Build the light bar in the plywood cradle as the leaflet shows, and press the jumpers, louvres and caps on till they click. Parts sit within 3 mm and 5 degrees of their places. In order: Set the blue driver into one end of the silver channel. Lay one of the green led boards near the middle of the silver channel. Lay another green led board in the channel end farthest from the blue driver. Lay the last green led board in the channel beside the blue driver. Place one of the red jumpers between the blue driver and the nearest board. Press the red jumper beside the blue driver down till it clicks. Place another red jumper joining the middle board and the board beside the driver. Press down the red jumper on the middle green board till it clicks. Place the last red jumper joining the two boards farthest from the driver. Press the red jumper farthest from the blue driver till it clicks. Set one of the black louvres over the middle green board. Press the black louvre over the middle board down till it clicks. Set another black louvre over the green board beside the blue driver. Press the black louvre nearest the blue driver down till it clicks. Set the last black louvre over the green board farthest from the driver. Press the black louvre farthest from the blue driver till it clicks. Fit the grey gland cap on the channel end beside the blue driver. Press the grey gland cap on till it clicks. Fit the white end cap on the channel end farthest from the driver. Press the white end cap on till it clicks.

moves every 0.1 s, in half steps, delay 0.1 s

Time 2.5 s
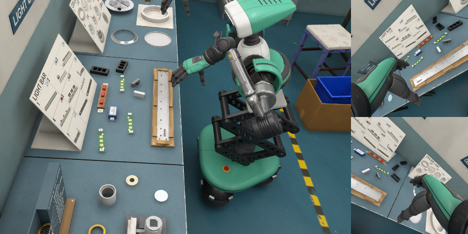C544 R521685619500600499400500500096t515488623i521606624m504606625r487607622l472604602e573674692 L536702514499600500600501500096t515512623i521394624m504394625r487393622l472396602e607707466

hold
B501504500
B503515501
B506530501
B509543502
B511553503
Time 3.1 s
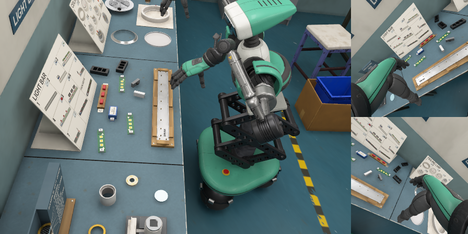C544 R520685612499600499400499499096t515488623i521606624m504606625r487607622l472604602e572674686 L535702507499600500600501501096t515512623i521394624m504394625r487393622l472396602e606707461

L499502494 B512558503
B512559502
B511556502
B510549503
B508538502
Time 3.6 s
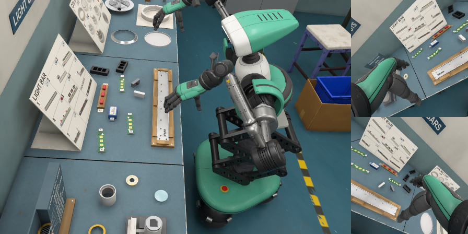C544 R513686580500600500400500498096t515488623i521606624m504606625r487607622l472604602e565674656 L530702475499600500600501502096t515512623i521394624m504394625r487393622l472396602e602707431

B505524501
hold
R504498511
hold
hold
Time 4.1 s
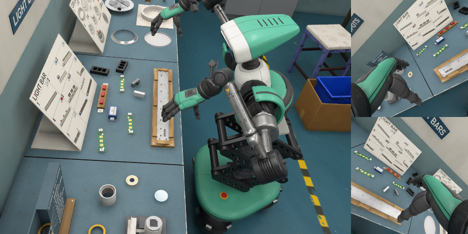C544 R512685572500600499400500498096t515488623i521606624m504606625r487607622l472604602e563674645 L528702467499600500600501502096t515512623i521394624m504394625r487393622l472396602e600707419

hold
hold
hold
hold
hold
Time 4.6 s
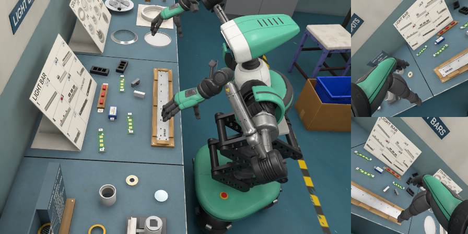C544 R512685571500600499400500498096t515488623i521606624m504606625r487607622l472604602e563674645 L528702466499600500600501502096t515512623i521394624m504394625r487393622l472396602e600707420

hold
hold
E495510
E485534
E472560
E466574
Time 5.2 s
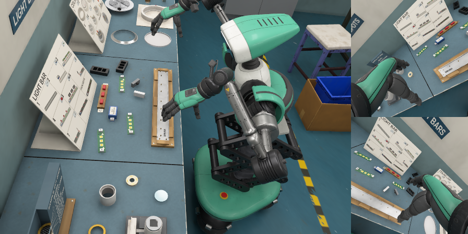C544 R512685571500600499400500498096t515488623i521606624m504606625r487607622l472604602e563674645 L528702466499600500600501502096t515512623i521394624m504394625r487393622l472396602e600707420

E470565
hold
hold
hold
hold
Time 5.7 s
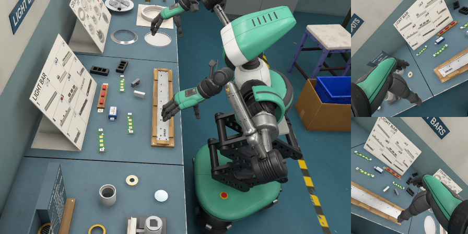C544 R512685571500600499400500498096t515488623i521606624m504606625r487607622l472604602e563674645 L528702466499600500600501502096t515512623i521394624m504394625r487393622l472396602e600707420

hold
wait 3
Li498500500m500512501r500507501l500501501
Li496500500m500543488r500533498l502518507
Li495500500m501558464r501561474l505549500
Lm502543455r502554453l507562474
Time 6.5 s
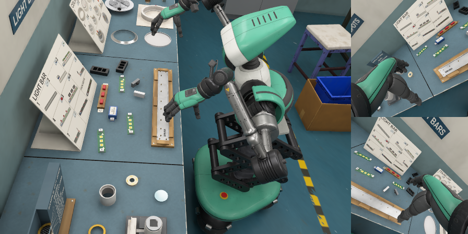C544 R512685571500600499400500498096t515488623i521606624m504606625r487607622l472604602e563674645 L528702466499600500600501502087t515512623i518395624m504425620r488416622l473407607e600707420

Li498500500m502519466r499529452l504542454
Lr500507473l502515462
Lm500502493r501501489
Lm500500495
R498506506500502500500 L494504506500504500500t500495501i500505501m500500497r501500497l500500496
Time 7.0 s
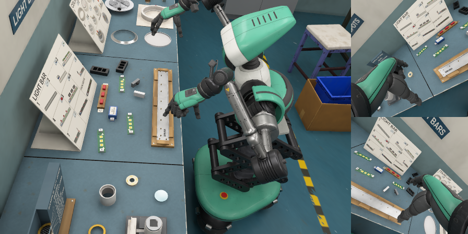C544 R512685571500600499400500498096t515488623i521606624m504606625r487607622l472604602e563674645 L528702466499600500600501502072t515512623i515395624m506456576r489460569l479461564e600707420

R494518520500504500500 L482512518500512500500t500490502i500510502
R485534538500508500500 L463526533500524500500t500488501
R475552557500514500500 L441538551500538500500t500494500i500506500
R468568571500518500500 L426548564500548500500t500497500i500504500
R466574579500518500500 L420554570500552500500t500497500i500504500
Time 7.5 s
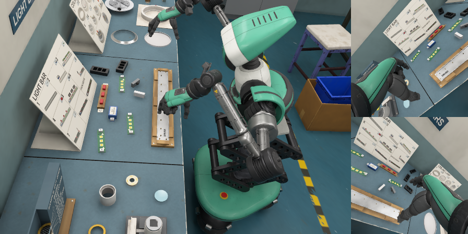C544 R508694580499600499400499506096t515488623i521606624m504606625r487607622l472604602e564678650 L519708474500600500598500481054t515501624i516406626m506456574r490460567l478461560e596707420

R466576581500518500500 L418556572502554500500t500487501i500511501m500500499r500500499l501500499
R466576581502520500500 L418556572502556500500t500499500i500501500m500500499
R466576581502520500500e527540537 L418554572502556502500t500493500i500508500e423498528
R466576581500518500500 L418556572502554502500t500505499i500496499m500500501e417500540
R466574579500518500500 L418554570500554502500m500500501e411506550
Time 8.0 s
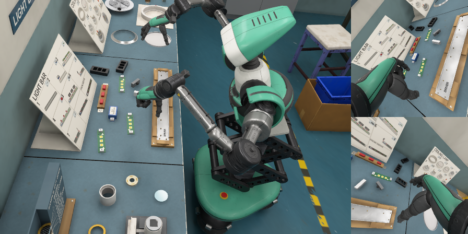C544 R499714602500600500403500523096t515488623i521606624m504606625r487607622l472604602e570691662 L498723493501600500577500437043t515493625i516414626m506456574r490460566l479461559e578706426

R466572577500518500500 L418556572500554502500e409512560
R472560565502516500500 L416556572502554502500e408514572
R481544550502512500500 L416556572502554502500
R487526530500508500500 L420554570502554502500
L422552568500552502500
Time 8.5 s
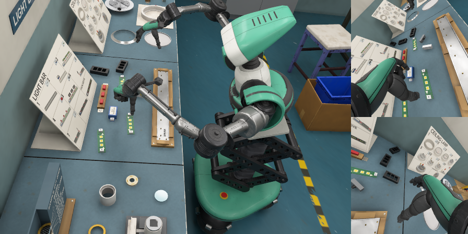C544 R492730619500600500407500536096t515488623i521606624m504606625r487607622l472604602e575700667 L476737512500600500539500408050t515498624i515409625m506456575r490460566l479461559e554709443

R500502502 L429552562500548502500
R502498500 L443550551500540502500
L461548537500530500500
L482536520500518502500
L494522506500506502500
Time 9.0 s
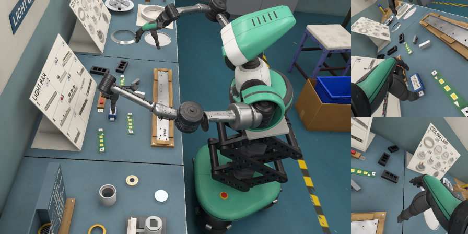C544 R491731620500600500407500537096t515488623i521606624m504606625r487607622l472604602e576701668 L461751525501600500503500400050t515498624i515409625m506456575r490460566l479461559e537713475

L498510498
hold
hold
hold
L502498500
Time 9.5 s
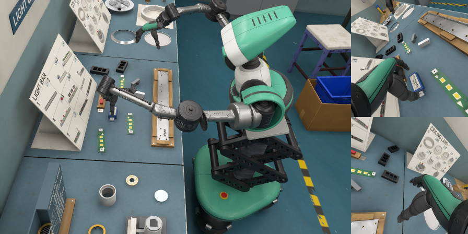C544 R491731619500600500407500537096t515488623i521606624m504606625r487607622l472604602e576700668 L461753525500600500503500400050t515498624i515409625m506456575r490460566l479461559e536714477

hold
hold
L500510498
L498522498500498500500t500496500i500504500
L498528498t500494500i500506500
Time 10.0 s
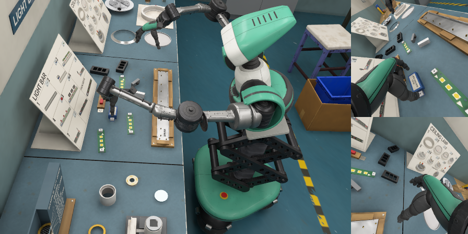C544 R492731619500600500407500537096t515488623i521606624m504606625r487607622l472604602e576700668 L461754525500600500503500400050t515498624i515409625m506456575r490460566l479461559e537715477

L498524498500498500500i500506500
L500516498t500495500i500506500
L500506498t500495500i500506500
L500502500t500495500i500505500
L500504500t500499500i500501500
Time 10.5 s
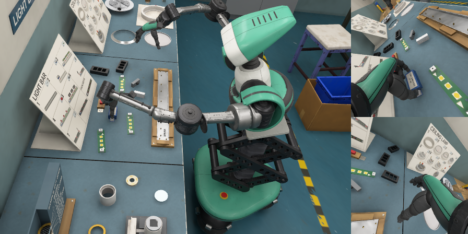C544 R492731619500600500407500537096t515488623i521606624m504606625r487607622l472604602e576700668 L460759525500600500504500400038t515491624i515418625m506456575r490460566l479461559e537717476

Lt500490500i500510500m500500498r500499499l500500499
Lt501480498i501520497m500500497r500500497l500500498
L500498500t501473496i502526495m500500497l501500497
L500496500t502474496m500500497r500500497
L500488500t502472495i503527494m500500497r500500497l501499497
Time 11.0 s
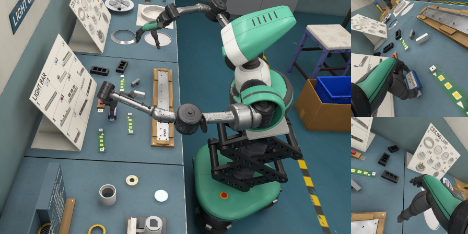C544 R492731619500600500407500537096t515488623i521606624m504606625r487607622l472604602e576701668 L460759525500600500504500400036t515489624i515420625m506456571r490460563l479461557e537717476

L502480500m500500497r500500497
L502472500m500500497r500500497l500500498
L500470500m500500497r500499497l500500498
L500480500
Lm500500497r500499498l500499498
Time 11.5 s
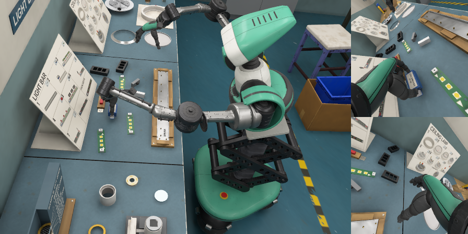C544 R492731619500600500407500537096t515488623i521606624m504606625r487607622l472604602e576700668 L460754525500600500504500400017t516477623i516433623m506456567r490460559l479460553e537715477

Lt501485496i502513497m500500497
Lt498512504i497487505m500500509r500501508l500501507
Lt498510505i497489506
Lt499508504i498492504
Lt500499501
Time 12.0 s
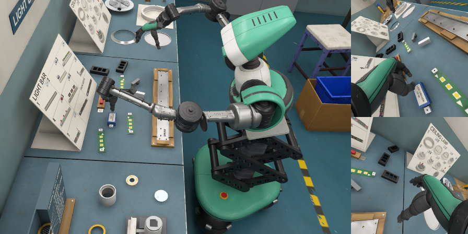C544 R492731619500600500407500537096t515488623i521606624m504606625r487607622l472604602e576700668 L460754525500600500504500400009t515470624i515436625m506457573r491460565l479461559e537715477

Lt500494500i500504500
Lt499503500i499496500
L500498500t499510500i499490500
L500496502t500517500i500484500
Lt500518500i500482500
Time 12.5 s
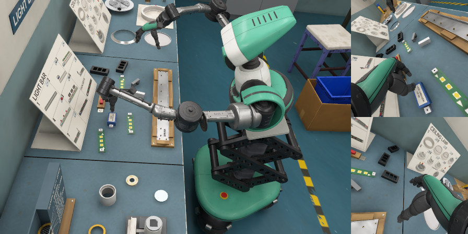C544 R491731619500600500407500537096t515488623i521606624m504606625r487607622l472604602e576700668 L460754525500600500504500400015t515474624i515432625m506456575r491460566l479461559e536715477

Lt500518500i500482500
Lt500515500i500486500
hold
hold
hold
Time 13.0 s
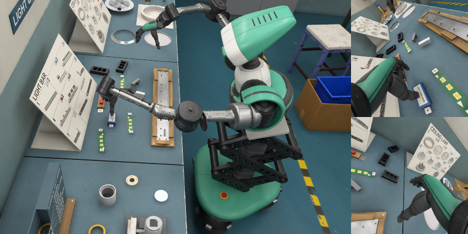C544 R491731619500600500407500537096t515488623i521606624m504606625r487607622l472604602e576700668 L460753525500600500504500400049t515497624i515409625m506456575r491460566l479461559e536715477

hold
L500498496
L500500484
L503500468
L503500458
L501500456
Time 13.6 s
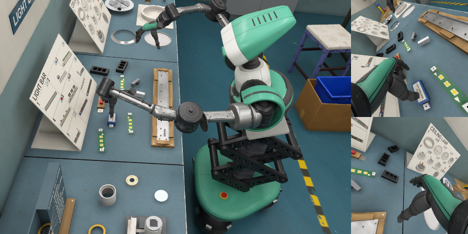C544 R491731619500600500407500537096t515488623i521606624m504606625r487607622l472604602e576700668 L460753522500600500504500400050t515498624i515409625m506456575r491460566l479461559e537715475

L501500468500498500500
L501500478
hold
hold
L502500500
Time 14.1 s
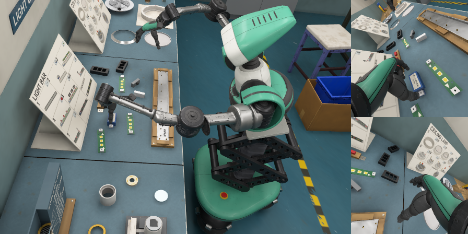C544 R492731619500600500407500537096t515488623i521606624m504606625r487607622l472604602e576700668 L460754514500600500505500400050t515498624i515409625m506456575r491460566l479461559e538715471

hold
hold
hold
L500510500
L502520500t500497500i500503500
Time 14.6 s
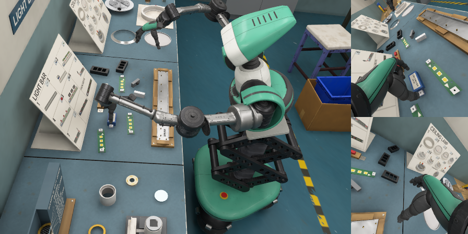C544 R492731619500600500407500537096t515488623i521606624m504606625r487607622l472604602e576700668 L460754514500600500505500400050t515498624i515409625m506456575r491460566l479461559e538716471

L502524500502500500500t500495500i500505500
L500520498t500495500
L500514498t500495500i500505500
L500508500t500496500i500505500
Lt500496500i500505500
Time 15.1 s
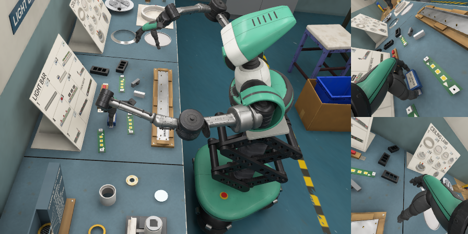C544 R491731619500600500407500537096t515488623i521606624m504606625r487607622l472604602e576701668 L460759514500600501505501400041t515492624i515415625m506456575r491460566l479461559e538718470

L502504500t500496500i500505500
Lt500499500i500501500
Lt501490499i501510499m500500498r500499499l500500499
L500500500t502480498i502520497m500500497r500500497l501500497
L500498500t502474496i502526495m500500497
L500490500m500500497r500500497l501499497
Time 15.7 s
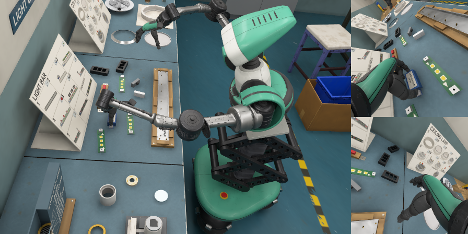C544 R492731619500600500407500537096t515488623i521606624m504606625r487607622l472604602e576701668 L461760514500600500505500400036t515489624i515419625m506456572r491460564l479461558e538719470

L500480500t502472495i503527494m500500497r500500497l501500497
L500472500m500500497l500500498
L500472500m500500497r499500497l500500498
L500480500
Lm500500497r500499497l500499498
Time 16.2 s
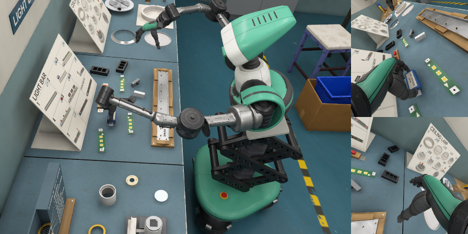C544 R492731619500600500407500537096t515488623i521606624m504606625r487607622l472604602e576700668 L460755514500600501505501400036t515488624i516420625m506456568r491460560l479461554e538717471

hold
Lm500500497r500499498l500499498
L502496500
L510480498500498500500
L518466494500494500500m500499499r499498499l500499499e513486462
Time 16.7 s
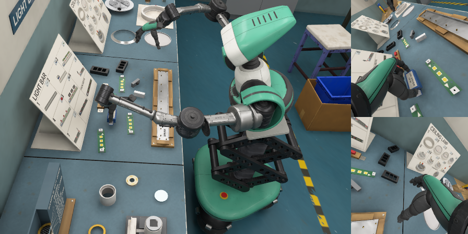C544 R491731619500600500407500537096t515488623i521606624m504606625r487607622l472604602e576701668 L461754514500600501505501400036t515488624i516420625m506456564r490459557l478459551e538716469

L528466491498474500500
L540478489500454500500
L542488489500442500500
L540494489500440500500
L538496493500438500500
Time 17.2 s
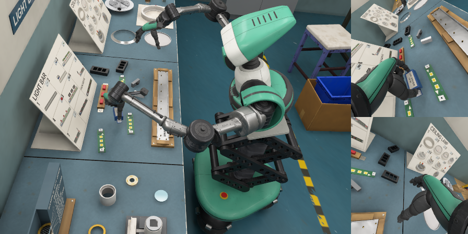C544 R492731619500600500407500537096t515488623i521606624m504606625r487607622l472604602e576701668 L468748512500600500533500406036t515488624i516420625m506455563r490457556l478458551e547715452

L538496493502438500500e549484443
L538496493502438498500
L536496491500438498500
L536500491500438500500
L536498491500438500500
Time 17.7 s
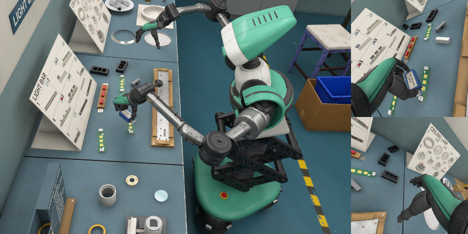C544 R492731619500600500407500537096t515488623i521606624m504606625r487607622l472604602e576700668 L478747509500600500578500437036t515488624i516420625m506455563r490457556l478458551e559712438

L536498491500438500500
L536498493500438498500
L536498493500436498500e500482502
L536498491498436500500t504473495
L536498491498438500500
